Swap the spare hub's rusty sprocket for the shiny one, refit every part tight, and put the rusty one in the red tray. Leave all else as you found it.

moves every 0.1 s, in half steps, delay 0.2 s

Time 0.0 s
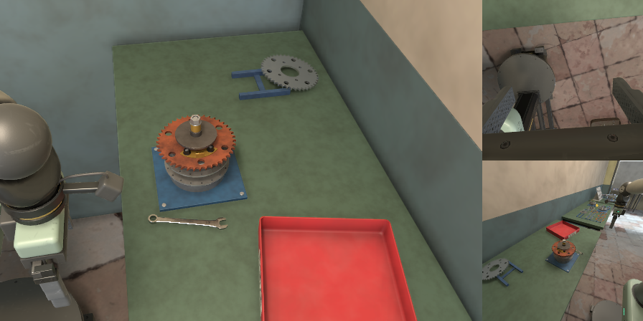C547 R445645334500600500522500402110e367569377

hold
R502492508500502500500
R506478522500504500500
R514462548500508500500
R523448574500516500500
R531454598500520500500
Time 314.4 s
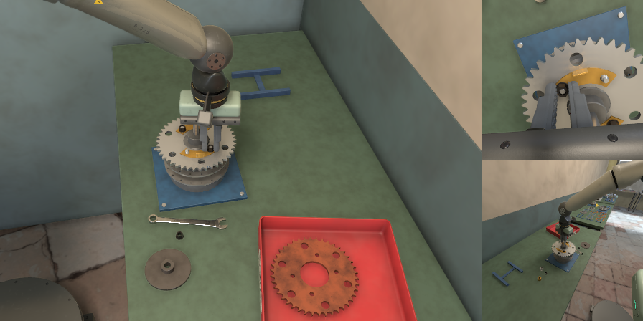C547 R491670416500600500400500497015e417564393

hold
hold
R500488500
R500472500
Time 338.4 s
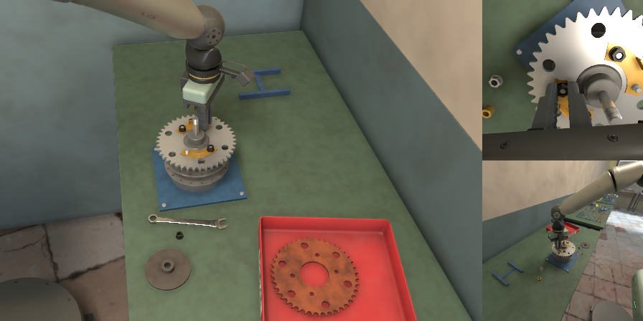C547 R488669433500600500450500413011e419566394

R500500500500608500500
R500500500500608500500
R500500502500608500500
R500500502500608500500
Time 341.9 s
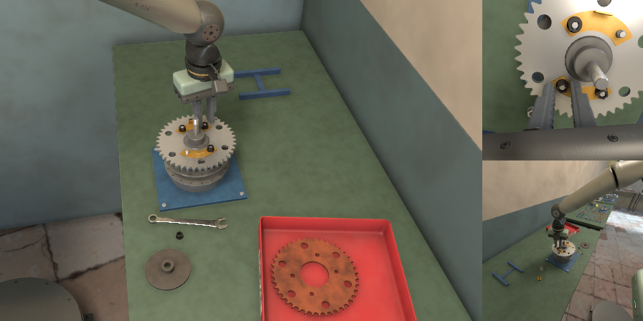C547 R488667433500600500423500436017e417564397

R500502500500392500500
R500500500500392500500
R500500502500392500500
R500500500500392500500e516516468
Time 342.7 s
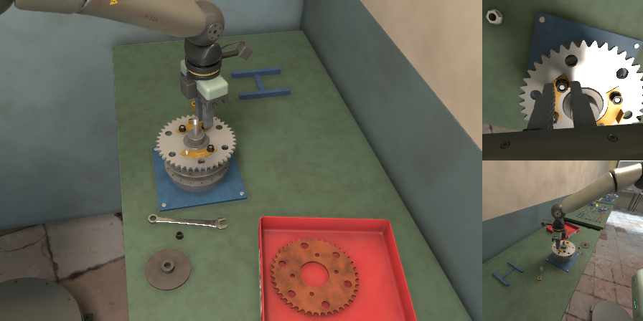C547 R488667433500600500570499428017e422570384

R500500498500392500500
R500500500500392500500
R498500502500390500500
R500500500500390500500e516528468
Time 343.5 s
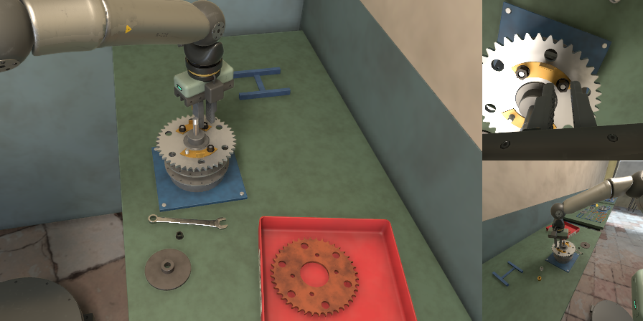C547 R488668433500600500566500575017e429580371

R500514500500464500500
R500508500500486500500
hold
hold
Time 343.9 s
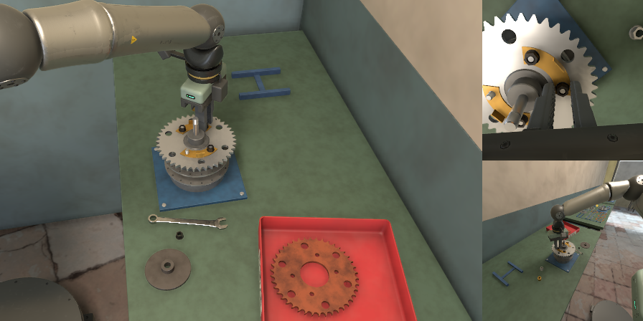C547 R487670433500600500539500592017e430582369

R500500500500500500483
hold
hold
hold
R500500500500510500500
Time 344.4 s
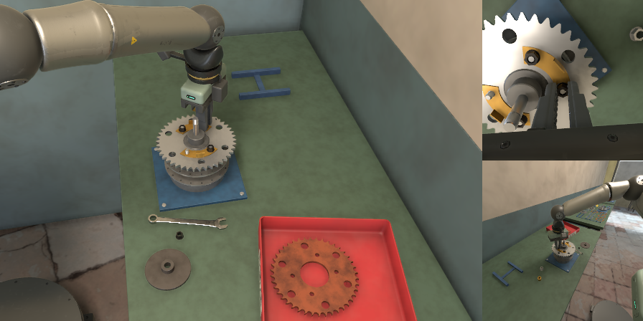C547 R488670433500600500538500592011e430582369

R500500500500528500500e500498502
R500500500500552500500
R500500500500580500500
R500500500500598500500
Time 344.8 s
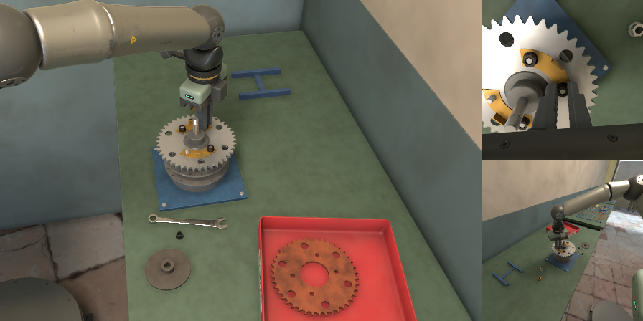C547 R488670433500600500552500585011e430581370

R500500500500604500500
R500500500500604500500e488478524
R500500500500604500500
R500500500500604500500
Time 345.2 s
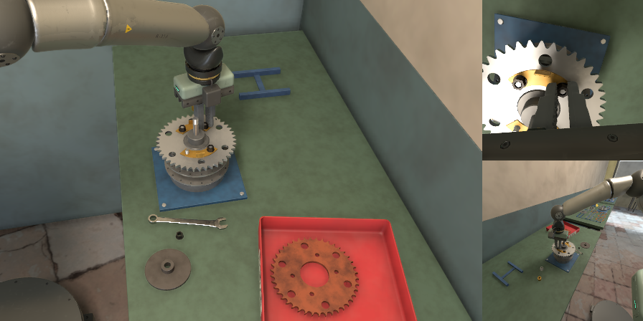C547 R488670433500600500596500529011e427576375

R500500500500604500500
R500500500500604500500e488484528
R500500500500604500500
R500500500500604500500
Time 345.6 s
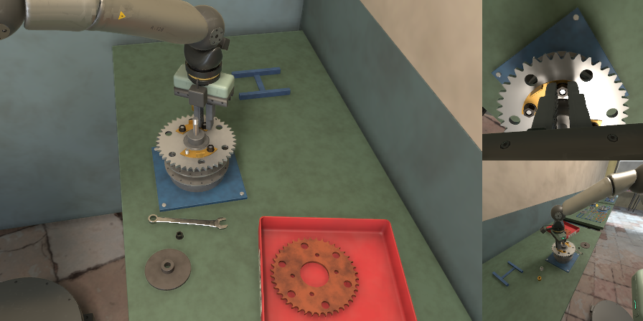C547 R488670433500600500588500452011e424571382

R500500500500604500500
R500500500500604502500
R500500500500604502500e490490526
R500500500500604500500
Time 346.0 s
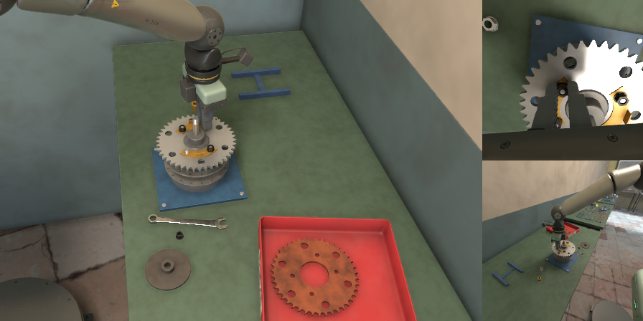C547 R488670433500600500528500404011e421568389

R500500500500604500500
R500500500500604500500
R500500500500604500500e490494526
R500500500500606500500
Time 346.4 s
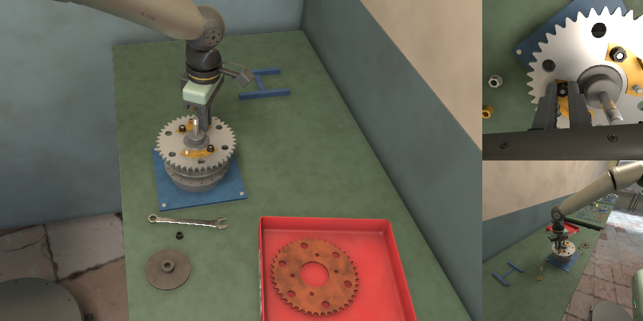C547 R488670433500600500451500413011e419566395

R500500500500606500500
R500500500500592500500
R500500500500568500500
R500500500500542500500
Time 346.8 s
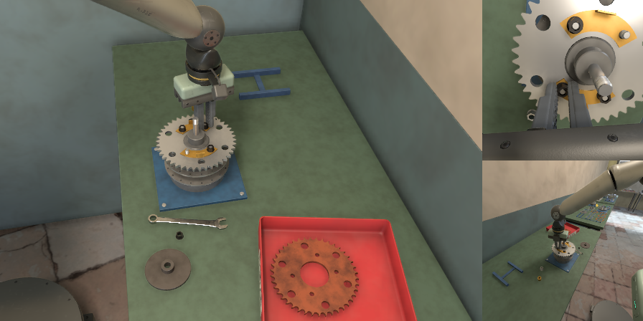C547 R488670433500600500404500470012e416565401

R500500500500520500500
hold
hold
R500500500500502500510
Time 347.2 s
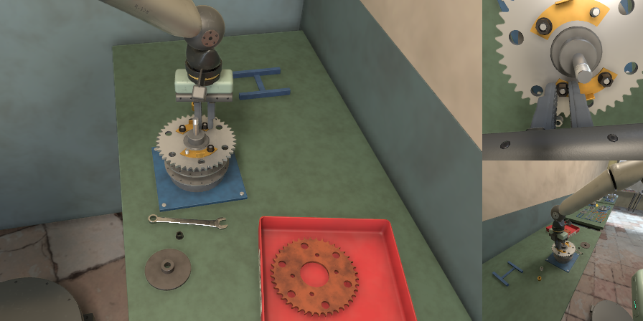C547 R488670433500600500400500496013e416565403

R500500500500502500504
hold
hold
R500498500
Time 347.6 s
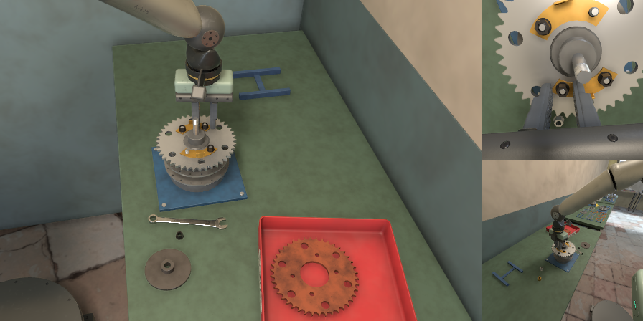C547 R488670433500600500400500497017e416565403

R500488500
R500476500
R500454500
R500438500500498500500
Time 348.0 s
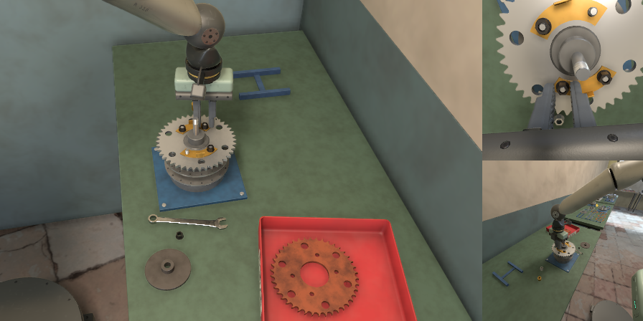C547 R488667433500600500400500497017e415564403

R498436496498496500500e480482486
R498446490498490500505e484484484
R496468474500474500500
R492486458500456500500
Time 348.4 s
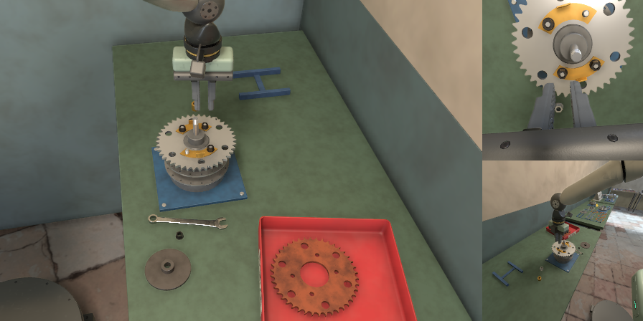C547 R487654432500600500400500493022e410560400

R489496436500434502500
R487500422500416502500
R483506412500406500500
R483514410500404500500
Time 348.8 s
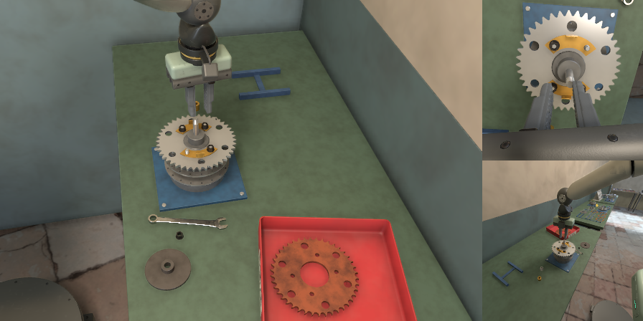C547 R485652419500600500414500448022e407557392

R483534408500402500500
R485554408500402500500e503506438
R483570410500404500500e511516434
R483578414500408500500e517522436
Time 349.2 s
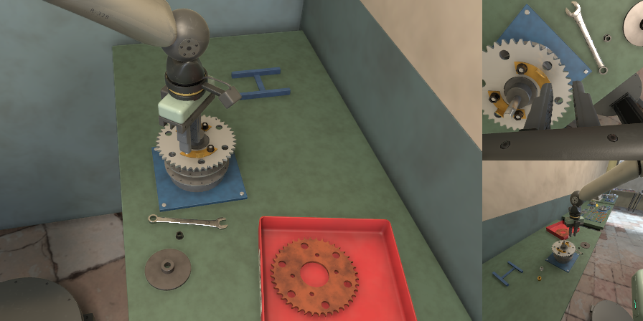C547 R481660399500600500472500404022e405556380

R485580428500420500500e521528444
R489580444498438500500e526532452
R494578464498460500500e532534468
R496572482500478500500
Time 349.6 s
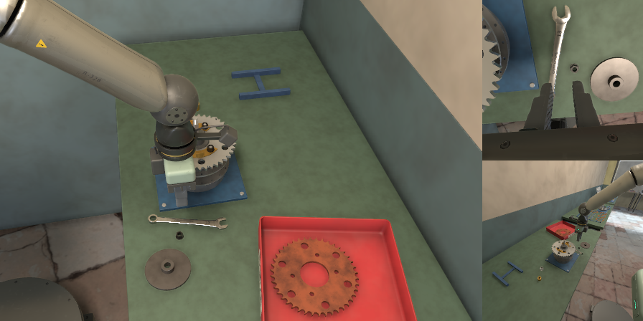C547 R478677383500600500530500405022e410562367

R498554492
R500532498
R500514500
hold
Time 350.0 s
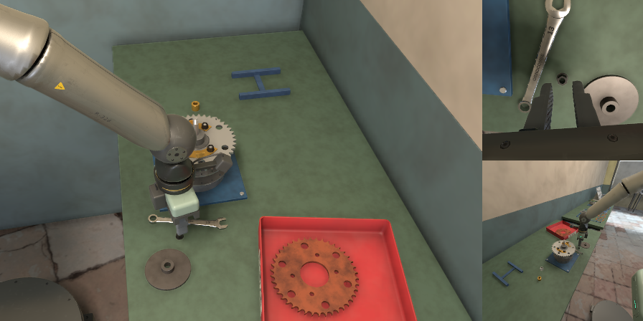C547 R478689380500600500540500408022e415567364

hold
hold
R500506500
R498512500500502500500
R498522500
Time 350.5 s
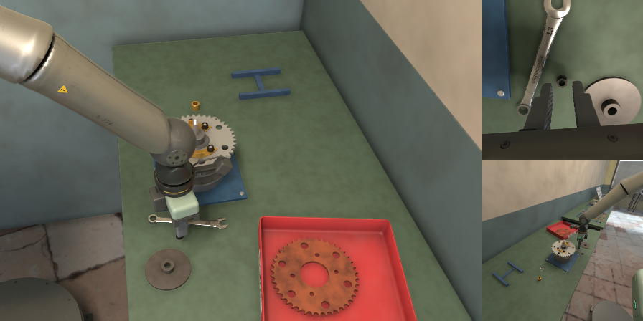C547 R478690380500600500539500408022e416567364

R500528500
R500524500
R500516500
hold
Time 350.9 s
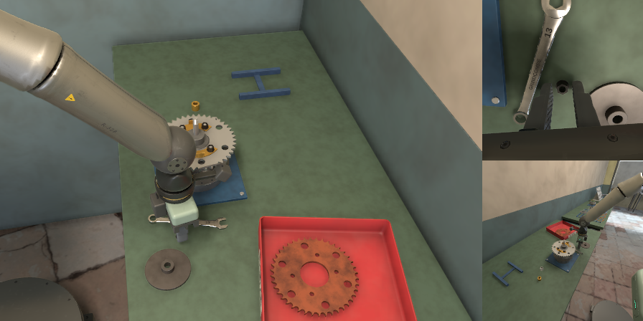C547 R478695380500600500539500408022e418570364

R500502500500500500479
hold
hold
hold
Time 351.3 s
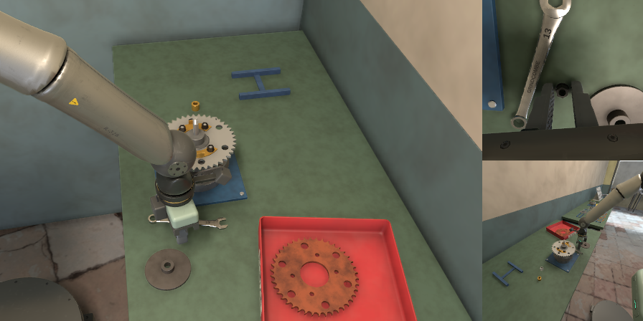C547 R478696380500600500539500408011e419570364

R500498500
R500490500
R500476500
R500454504500494500500
R500436506500486500500
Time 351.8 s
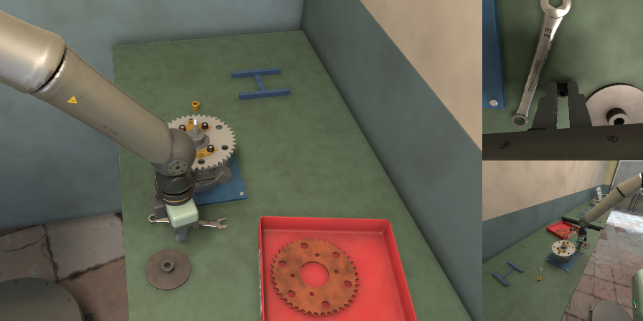C547 R478694380500600500539500408011e417569364

R502426516500468500500
R502422526500448500500
R502420534500428500500
R502424540500412502500e474486488
